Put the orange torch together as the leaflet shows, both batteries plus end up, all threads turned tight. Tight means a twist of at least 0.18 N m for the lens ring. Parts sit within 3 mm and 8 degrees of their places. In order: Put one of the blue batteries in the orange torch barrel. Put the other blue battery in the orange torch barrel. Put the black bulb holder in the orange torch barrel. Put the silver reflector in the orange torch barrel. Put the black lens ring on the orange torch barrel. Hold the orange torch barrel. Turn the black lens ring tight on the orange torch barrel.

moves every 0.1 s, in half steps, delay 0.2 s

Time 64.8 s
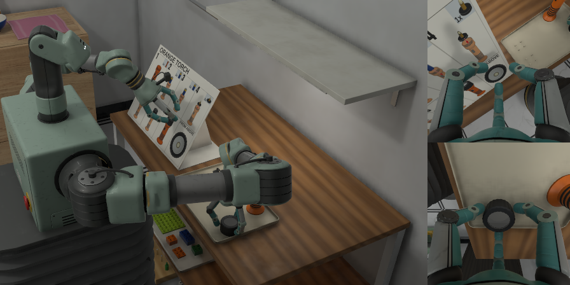C533 R525764539500600500600500498057t500465647i532518646m468518646e539677476 L479723620566575505530479407043t500530647i526485646m474485647e376691644

Rt500506498i493496498m507496498
Rt500512496i485491495m515491495
Rt500518494i480488491m522487491
R500492498 L501498494500498498500
R502466500500494500500 L517506480496496497500
R507430507500490500500m520488492 L534514463489494494500t500504500i504498500m496498500
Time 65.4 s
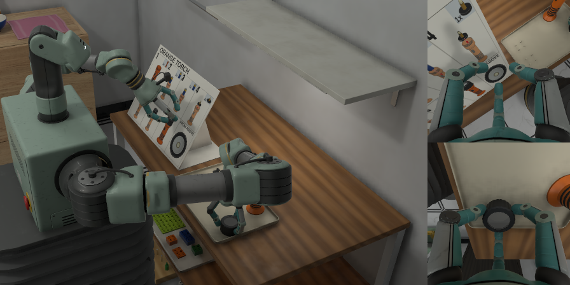C533 R525764539500600500600500498052t500467646i529517646m470517646e539677476 L479723620566575505530479407043t500530647i526485646m474485647e376691644

R516394517500478500500 L548522451477488492500t500512500i511494500m489494500
R524370526500468500500 L555524446467484489500m490494500
R531356535500460500500 L555524444459480488500
R536352542500458500500 L553524446457480487500
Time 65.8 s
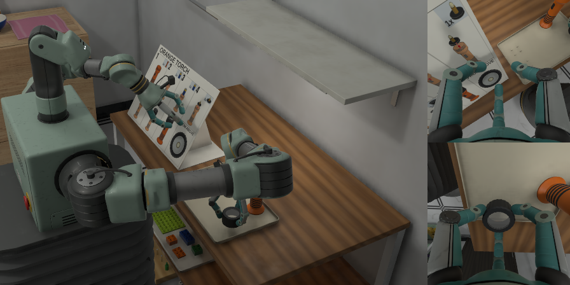C533 R527752541500600500600500507052t500467646i529516646m470517646e539669476 L485725615569573501534470411061t500539647i533481646m467481647e383698644

R543354549500456500500 L553524446455480487500
R550366558500456500500 L553524446453480489500
R562400572500456500500 L555524444453480489500
R570440582500458500500 L555524444451480490500
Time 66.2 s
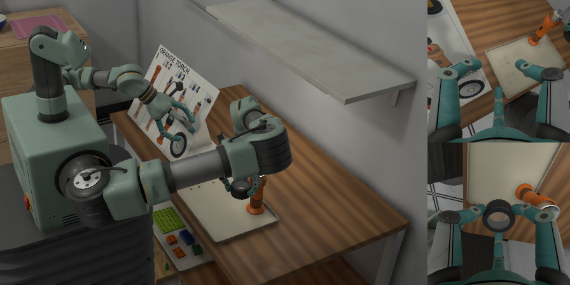C533 R534730549500600500596500529052t500467646i529516646m470517646e536655480 L493729607574567493540449424067t500542647i536479646m464479647e390709642

R565484575500466500500 L555524444451480490500
R552512557500476500500 L555526446451482492500
R531520533 L555526444451484492500
R516514515502494498500 L555524444450484494500
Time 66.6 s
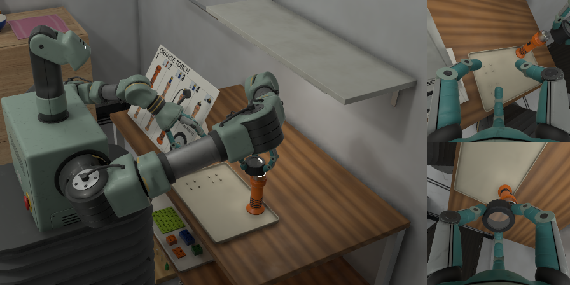C533 R543724560499600499589501546052t500467646i529516646m470517646e532653492 L502733599578561484543430444068t500542647i536479646m464479647e397721637

L553524444450486496500
L553524446450486496500
L555524446450486496500
L555526446450488498500
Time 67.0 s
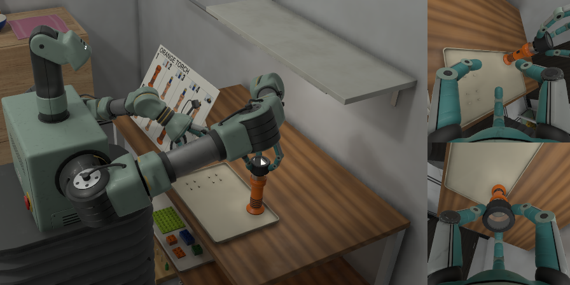C533 R545726562500600500587500548052t500467646i529516646m470517646e531655494 L510737591581553475545417467068t500542647i536479646m464479647e403732630

L555526446449488500500
L555526446449490500500e539560433
L553528444447490502500
Ri481489493m520487493 L553528446447492502500
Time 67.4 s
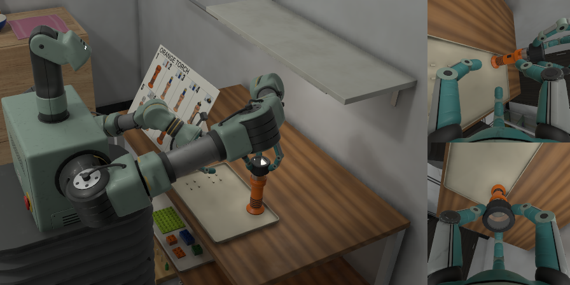C533 R545727563500600500587500548052t500467646i529516646m470517646e531655494 L519741583583545467546411493068t500542647i536479646m464479647e408743620

L550536451447492502500
L547542457451494504500
L544546462459496504500
L541542468469496503500
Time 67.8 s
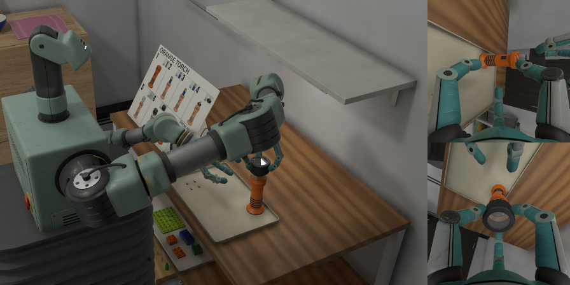C533 R545727562500600500587500548052t500467646i529517646m470517646e531655494 L527746575584536459546414519068t500542647i536479646m464479647e413751609

L532528479482498501500
R498496498
hold
hold
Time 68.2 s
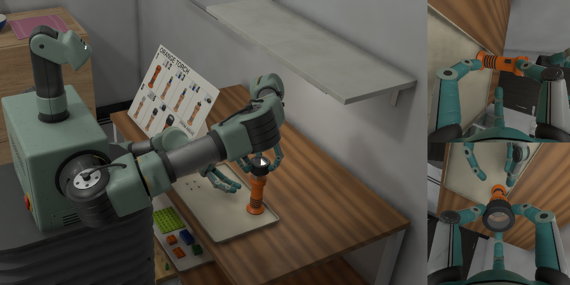C533 R546727562500600500587500548052t500467646i529517646m470517646e531655494 L532752571584532456547418531068t500542647i536479646m464479647e416755603

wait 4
L498498498
Rm520486492
hold
hold
R498500498 L500498498
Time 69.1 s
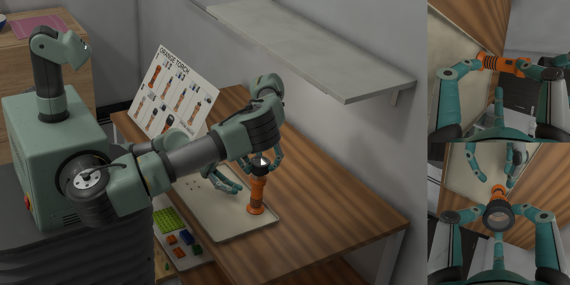C533 R546726562500600500587500548052t500466646i529517646m470517646e531655494 L533752571584531456547418532068t500542647i536479646m464479647e416755603

R498504498498500500500 L503498496
R496510497 L507500495
R496512497 L509500493
R499514496 L509500493
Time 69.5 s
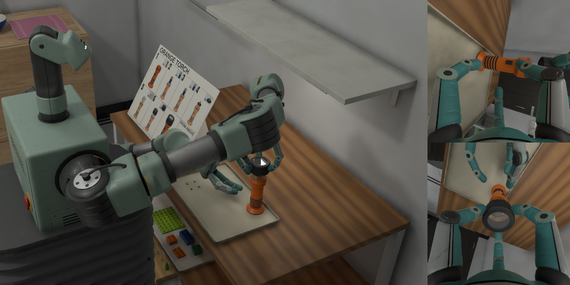C533 R545727562500600500587500548052t500466646i528517646m470517646e531655494 L533752571584531456547418532068t500542647i536479646m464479647e417755602

R499512496 L509500491
R499512496 L509500491
R498512498 L509502491
R498514498 L509502491
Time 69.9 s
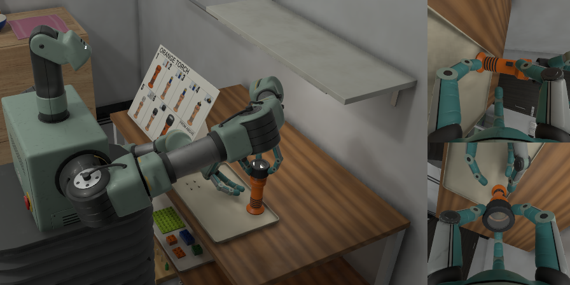C533 R545730562500600499588500548052t500466646i528517646m470517646e531657494 L535753570584531456547418532068t500542647i536479646m464479647e418755602

R498514498 L509502491
R498514498 L509500491
R498514498i482488493m520487492 L509500491
R498512498 L509500493
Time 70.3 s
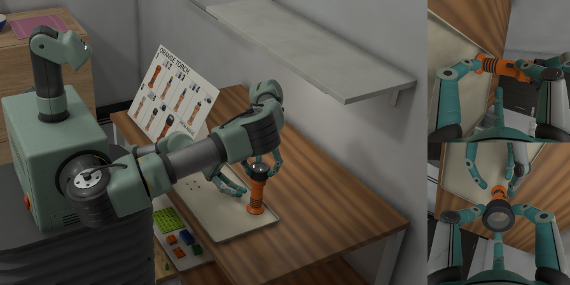C533 R545732562500600499587500548052t500466646i528517646m470517646e532658495 L536753569584531456547418532068t500542647i536479646m464479647e420755601

R498512498 L509502493
R498510498 L509502493
hold
R498496498 L496496499
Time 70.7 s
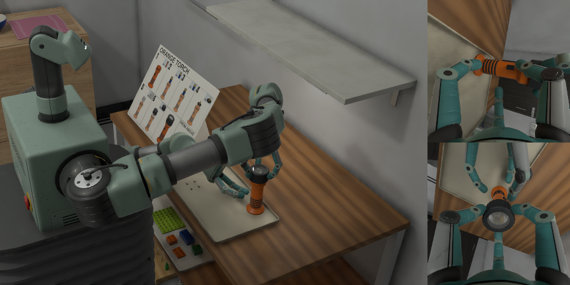C533 R545734562500600499588500548052t500466646i529516646m470517646e532659495 L538754568584531456547418532068t500542647i536479646m464479647e421755600

hold
hold
hold
hold
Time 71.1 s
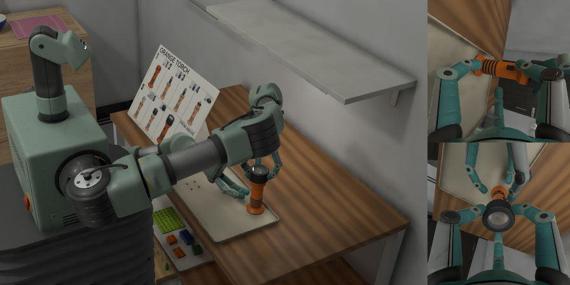C533 R545734562500600499588500548052t500466646i529516646m470517646e532659495 L538754568584531456547418532068t500542647i536479646m464479647e421755600

hold
L511502492t500499500i499501500m501500500
R498498498t500515495i484489493m518488492 L525508484
Ri484490494m518489493 L538512478
Ri485490494m517489493 L542512476t500496500i497502500m504502500
Rt500514496 L533508483t500495500i496502500m504503500
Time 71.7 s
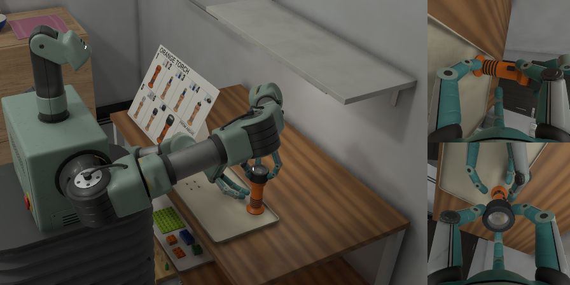C533 R545734562500600499587500548052t500466646i529516646m470517646e532659495 L540755567584531456547418532066t500541647i536479646m464479647e423755598

Ri485490495m516489494 L520504487t500495500i496502500m504503500
Lt500494500i496502500m504503500
Lt500494500i496502500m505503500
L501498496t500495500i496502500m505503500
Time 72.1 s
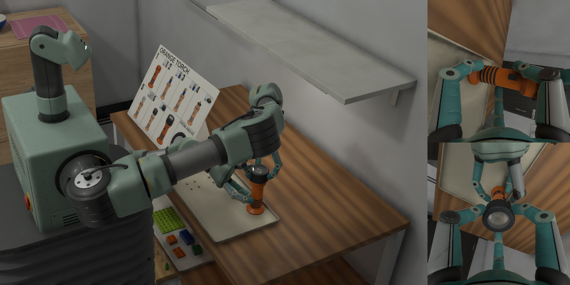C533 R545734562500600499588500548052t500466646i529516646m470517646e532659495 L545757565584531456547418532058t500536647i532481646m468482647e427755596

Lt500494500i496502500m505503500
L500498498t500499500i496502500m501500500
L500498498i496502500
Li496502500
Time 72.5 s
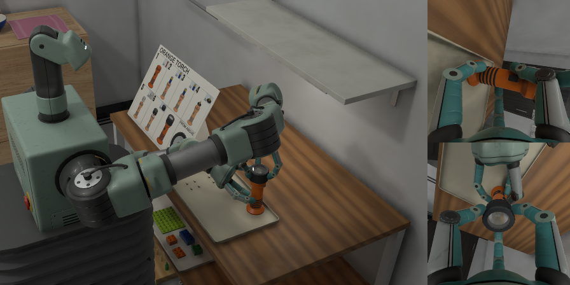C533 R545734562500600499588500548052t500466646i529516646m470517646e532659495 L545757565584531456547418532048t500530647i528484646m472484647e427755596

L503498496i496503500
L502498498t500498499i499501500m503502499
R498498498500506500500 Lt500493498i493504498m509505497
R498498498500544500500 L502498500t500488496i487507494m515509494
R498498498500588500500 Lt500486495i484509492m519511492
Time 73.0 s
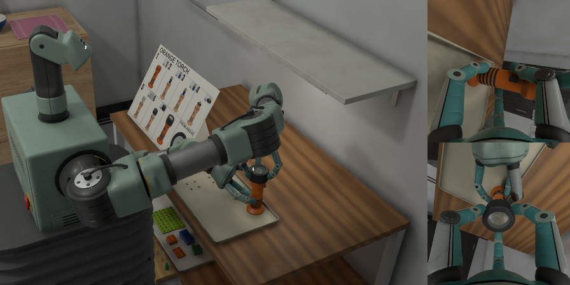C533 R545734562500600499588500548052t500466646i529516646m470517646e532659495 L545757565584531456547418532045t500530646i525486647m472483647e428755596

R498498498500626500500 Li486507494
R498498498500642500500t500513496i485492495m515489494 L500500502i489502496m519511492
R498498498500624500500 Lt500491497i491499498m518511493
R498498498500598500500 Li491497498
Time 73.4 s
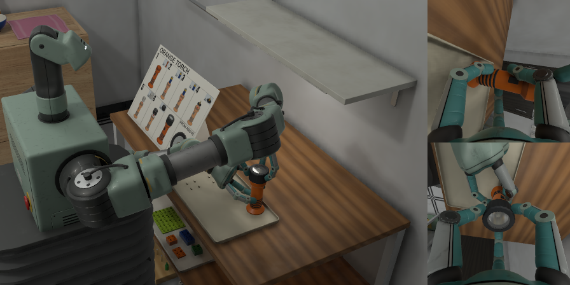C533 R545734562500600499600500499052t500466646i530516646m470517646e532660495 L546757565584531456547418532036t500525645i520493643m472483646e428755596

R498498498500574500500 Lm517512493
R498498498500560500500
R498498498500554500500 Li490496498
R498498498500552500500
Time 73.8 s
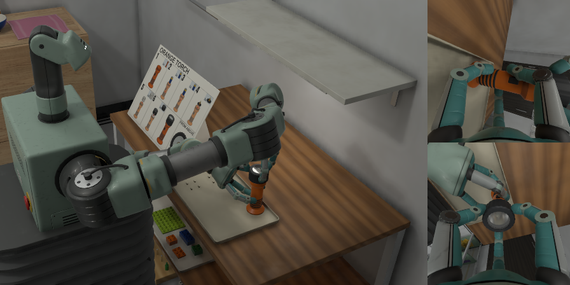C533 R546734562499600500589501454052t500466646i529516646m470517646e532661494 L546757565584531456547418532036t500525645i519492644m472484646e428755596

R498498498500552500500 L498500500
R496498497500552500500 Li490495498
R496498497500552500500 L498502500
R496498497500552500500 Li490494498m518513493
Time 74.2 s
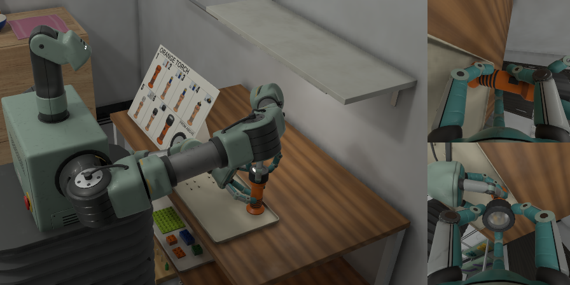C533 R546734562499600500573501432052t500466646i529516646m470517646e533661494 L546757565584531456547418531036t500524645i519492644m471484646e428755596

R498498498500552500500t500514496m514488494
R498498498500552500500
R498498498500552500500 Lt500493497i490493498m519513492
R498498498500552500500
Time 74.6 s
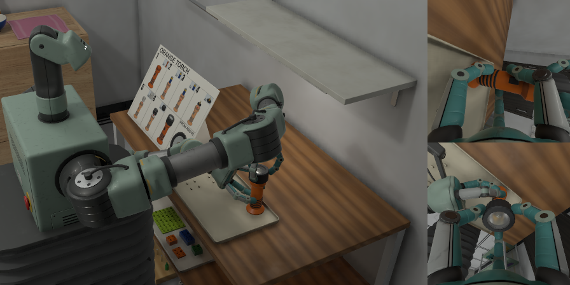C533 R546734562499600500552501415052t500466646i529516646m470517646e533662494 L546757565584531456547418531036t500524645i519492644m471484647e428755596

R498498498500552500500 L498502500
R498498498500552500500
R498498498500552500500
R496498497500552500500
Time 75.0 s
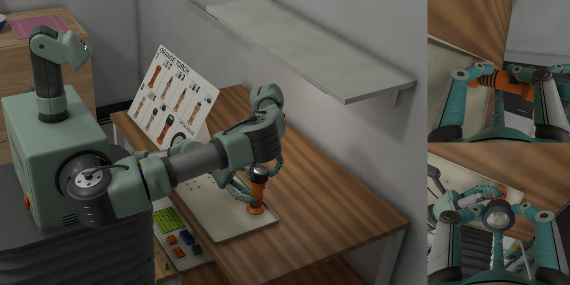C533 R546734562499600500528501404052t500466646i529516646m470517646e533662494 L546757565584531456547417531036t500524645i519492644m471484646e428755596

R496498497500552500500
R496498497500552500500 Lt499493497i491492498
R498498498500552500500
R498498498500552500500
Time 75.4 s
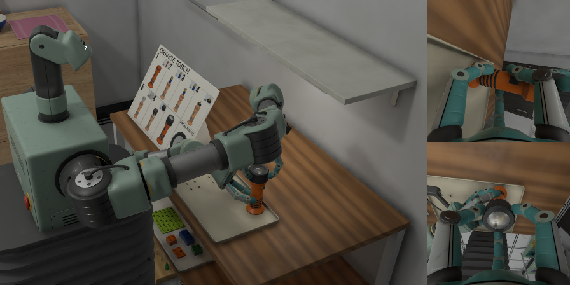C533 R546734562500600501501501400052t500466646i529516646m470517646e533663493 L546757565584531456547417531036t500524645i518492644m470484646e428755596

R498498498500552500500
R498498498500558500500 Lt499494498i492492499
R498498498500582500500
R498498498500612500500
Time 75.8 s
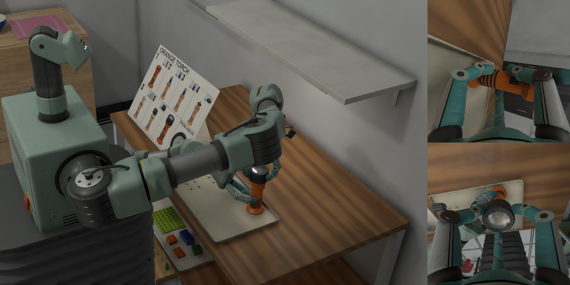C533 R546734562500600501474501403052t500466646i529516646m470517646e533663493 L546757565584531456547417531036t500524645i518492644m470484646e428755596

R498498498500636500500
R498498498502644500500
R498498500502626500500
R498498500502598500500 L498502498498500500500
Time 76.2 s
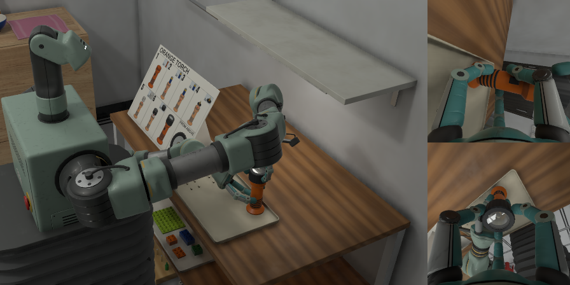C533 R546734562500600501423501436052t500466646i529516646m470517646e534664493 L546757565584531456547417531036t500524645i519492644m470484646e428755596

R498498500500574500500
R498498500500560500500
R498498500500554500500
R498498498500552500500e502518502 L498502498
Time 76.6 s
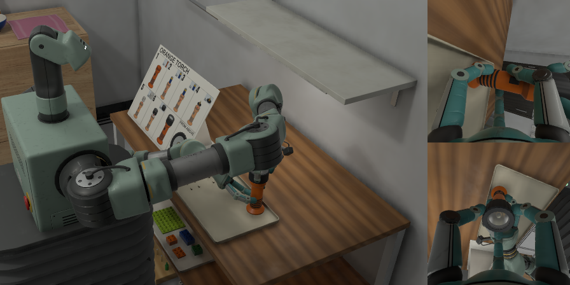C533 R546734562501600501403501478052t500466646i529516646m470517646e534666492 L546757565584531456547417532036t500524645i519492644m470485646e428755596

R498498498500552500500
R498498498500552500500
R498498498502552500500
R498498500502552500500 Lt499494497m520512491
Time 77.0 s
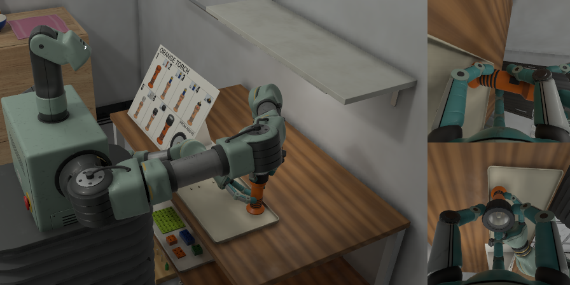C533 R546734562501600500400501505052t500466646i529516646m470517646e534667492 L546757565584531456547417532036t500524645i519492644m470485646e428755596

R498498498502552500500 Lt499494498
R498498498500552500500 Lt499494498
R498498498500552500500 Lt499494498
R498498500500552500500 Lt499493498
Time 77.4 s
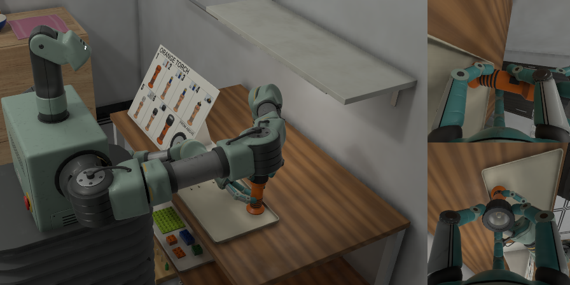C533 R546734562501600501405501531052t500466646i529516646m470517646e535668492 L546757565584531456547417532036t500525645i519492644m471485646e428755596

R498498500500552500500 Lt499493497
R498498500500552500500 Lt499493497
R498498498500552500500 Lt499494497
R498498498502556500500 Lt499494498
